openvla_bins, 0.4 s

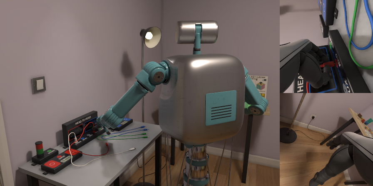R 509 270 1709, 1 97 23, -38 -21 90, 96, tips 15 -12 123, 21 106 124, 4 106 125. L -328 251 1568, -74 56 38, -21 34 -92, 1, tips 15 -36 106, 19 -58 109, 7 -45 62. Base. Camera 657, -1 -97 -23

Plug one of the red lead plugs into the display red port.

128 128 128 128 128 128 255 128 128 128 128 128 128 128 128 128 129 133 129 140 129 125 0 128 128 128 128 128 128 128 128 128 128 128 128
